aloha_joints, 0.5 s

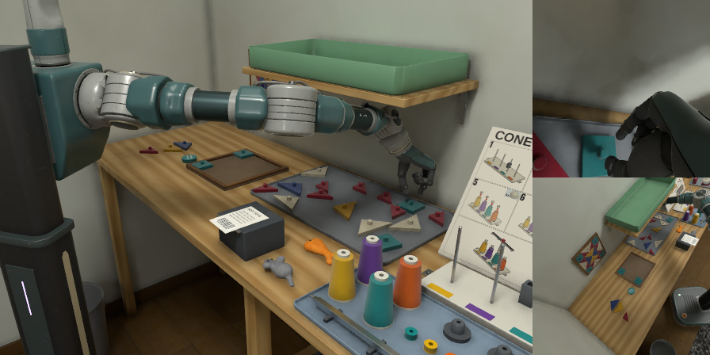R joints 59 90 -76 64 68 -46 52, 411 -767 58, 1 0 -100, 44 -90 1, 12, tips 15 28 124, 15 65 125, 6 43 74, -10 40 66, -21 39 60. Torso joints 651. Base. Camera -732 -727 558, 88 28 -39, 29 -96 -3
[1.025, 1.576, -1.334, 1.110, 1.188, -0.799, 0.908, 0.12, 0.015, 0.028, 0.124, 0.015, 0.065, 0.125, 0.006, 0.043, 0.074, -0.010, 0.040, 0.066, -0.021, 0.039, 0.060, 0.651, 0.000, 0.000, 0.000]

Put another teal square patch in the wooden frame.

[0.975, 1.544, -1.362, 1.077, 1.191, -0.731, 0.945, 0.12, 0.015, 0.027, 0.124, 0.015, 0.065, 0.125, 0.006, 0.043, 0.074, -0.010, 0.040, 0.065, -0.021, 0.039, 0.059, 0.651, 0.000, 0.000, 0.000]
